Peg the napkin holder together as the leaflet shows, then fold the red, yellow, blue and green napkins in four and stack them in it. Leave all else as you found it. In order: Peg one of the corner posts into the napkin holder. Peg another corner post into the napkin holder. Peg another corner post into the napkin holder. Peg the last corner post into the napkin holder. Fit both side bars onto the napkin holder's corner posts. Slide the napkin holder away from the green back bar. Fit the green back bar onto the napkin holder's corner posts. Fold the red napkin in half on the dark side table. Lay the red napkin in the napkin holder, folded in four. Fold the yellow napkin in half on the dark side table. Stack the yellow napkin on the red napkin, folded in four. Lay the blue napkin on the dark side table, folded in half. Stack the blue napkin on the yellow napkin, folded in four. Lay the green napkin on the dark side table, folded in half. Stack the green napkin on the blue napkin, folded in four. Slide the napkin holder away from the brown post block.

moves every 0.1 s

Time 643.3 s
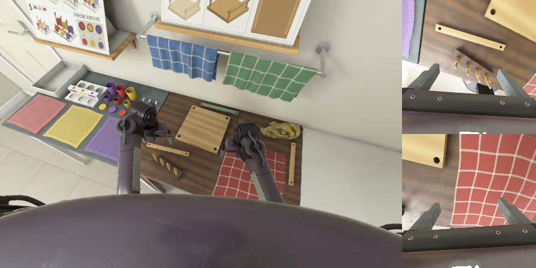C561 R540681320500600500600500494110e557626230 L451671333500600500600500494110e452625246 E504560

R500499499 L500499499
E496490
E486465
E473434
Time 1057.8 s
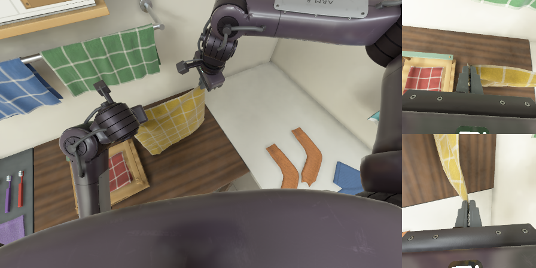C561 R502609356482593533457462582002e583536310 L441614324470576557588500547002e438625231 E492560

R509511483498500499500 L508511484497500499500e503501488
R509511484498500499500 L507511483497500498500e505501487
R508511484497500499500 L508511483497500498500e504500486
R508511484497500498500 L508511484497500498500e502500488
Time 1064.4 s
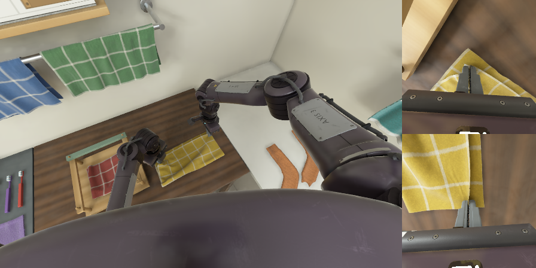C561 R511687351504600493454509588002e552574312 L452687315500600500546500589002e444625227 E492560

R500502501 L500501501
L500500499
L500500499500499500500
hold
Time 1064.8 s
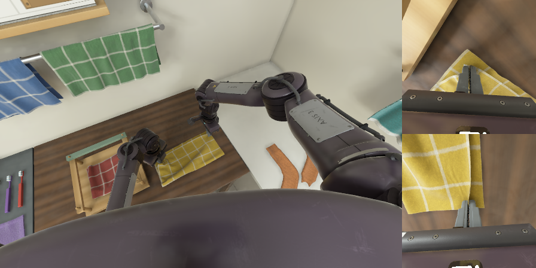C561 R511687351504600493454509588002e550575312 L452687315500600500545500589002e443625228 E492560

L500499499
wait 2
R502499498
hold
R501499499
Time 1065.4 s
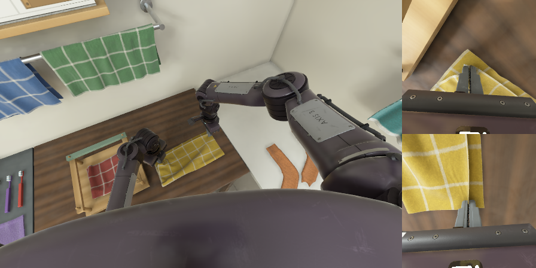C561 R511687351504600493454509588002e551574312 L452687315500600500545500589002e443625228 E492560

hold
hold
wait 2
L499499501
L497500502
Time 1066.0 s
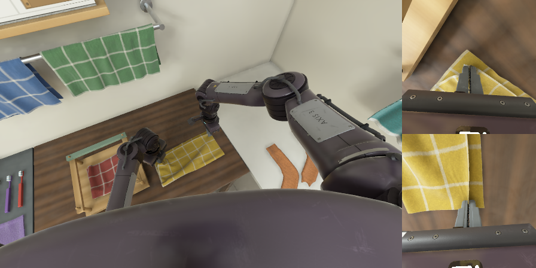C561 R511687351504600493454508588002e550574312 L451687316500600500545500589002e443625228 E492560

L497500502
L497500502
L498500502
R501500499500500500510 L498501500500500500510
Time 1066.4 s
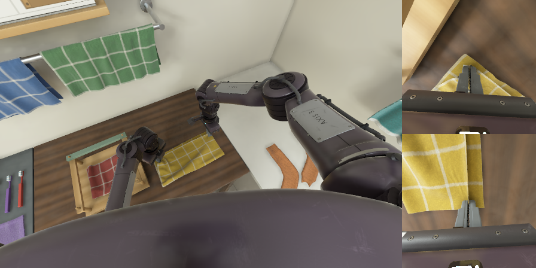C561 R511687351504600493454509588002e551574312 L450687317500600500545500589002e443625230 E492560

R500500500 L499500499
R500500500500500500518 L500499499500500500522
R499500501
R498499502 L500500499500500500511
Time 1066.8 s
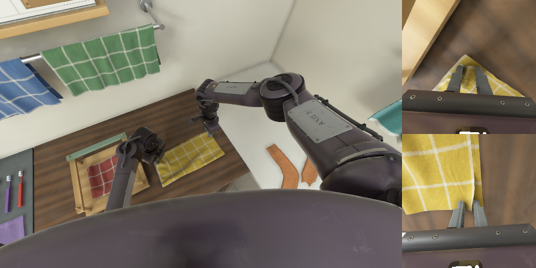C561 R511687352504600492454509588020e549575312 L450688317500600499545501589031e443625230 E492560

R498499502
R499499502 L500499499
R499499502
R498499503
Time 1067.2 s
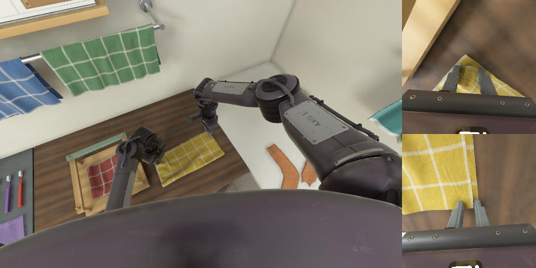C561 R510687354504600492454509588020e547575312 L450688317500600499545501589034e443625230 E492560

R498499504 L499499500
R497497505 L498497500
R498494504 L495495502
R498490502 L493492503
